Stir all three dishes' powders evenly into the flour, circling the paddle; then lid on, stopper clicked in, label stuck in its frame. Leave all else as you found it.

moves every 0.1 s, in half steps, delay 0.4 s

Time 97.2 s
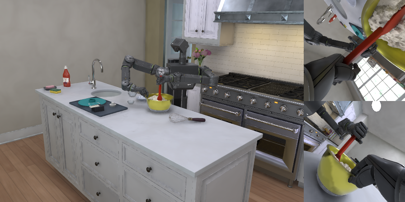C517 R492651775557579479574439473000t513530604i519540604m505543604r492537547l482535542e451592850 L512622773449503414586494449000t529445586i517465553m505467554r491468549l481469546e629620795

L506502392
L544502395500504502500m500499500
L571502407498504500500
L594500432498504500500i501499499
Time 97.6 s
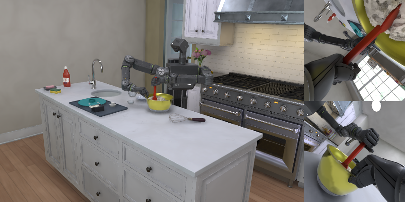C517 R492651775557579479574439473000t513530604i519540604m505543604r492537547l482535542e451592850 L501623762447504415584494447000t529445586i517464553m505466554r492468549l481469546e619618796

L606502462498504500500
L607502500498504500500r500499499
L596504535496506499500
L571504570496506497500i500500499
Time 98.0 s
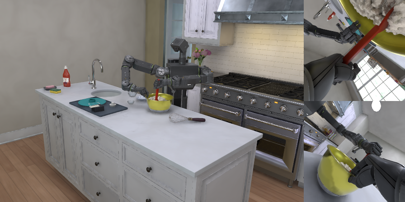C517 R492651774557579479574439473000t513530604i519540604m505543604r492537547l482535542e451592850 L506623746445504417583495445000t529445586i517464553m505466554r492468549l482469546e619615796

L542504594496506497500
L501504609498506498500i499501499m500501500
L467504611498506498500
L431502594i499501499m500500499
